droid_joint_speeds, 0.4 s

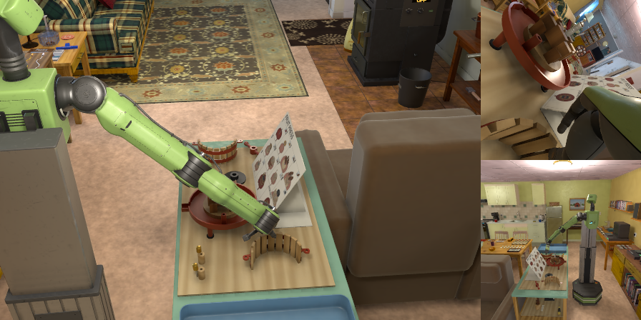R joints -32 50 22 52 27, 89 -680 106, 18 -38 -91, 98 17 12, 13, tips 15 27 124, 15 67 125, 6 44 74, -10 41 66. Torso joints 930. Base. Camera -1185 -456 1292, 82 -8 -57, -10 -99 -1

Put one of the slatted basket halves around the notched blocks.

[0.18, -0.11, -0.14, -0.11, -0.17, 0.86, 0.000, 0.000, 0.000, 0.000, 0.000, 0.000, 0.000, 0.000, 0.000, 0.000, 0.000, 0.000, 0.002, 0.000, 0.000, 0.000]
